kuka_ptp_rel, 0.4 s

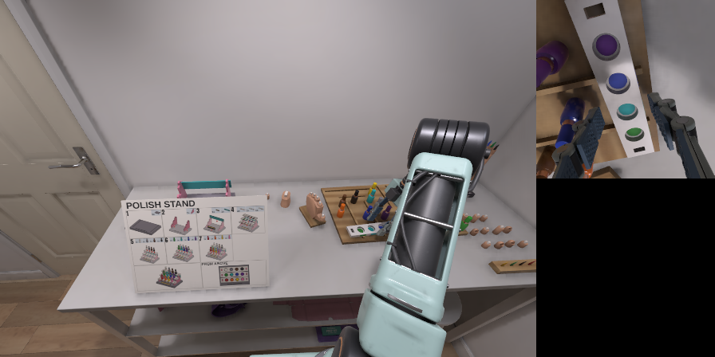R joints 31 55 -12 75 23 65 32, 496 -296 61, -4 27 -96, -99 -11 1, 58. Torso joints 417. Base. Head -2 40. Camera 5 132 713, 76 -3 -65, -3 -100 0

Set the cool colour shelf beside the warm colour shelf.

PTP_REL {A1 0.15, A2 1.07, A3 0.13, A4 -0.02, A5 0.36, A6 -1.04, A7 0.03}
GRIP(36.2)
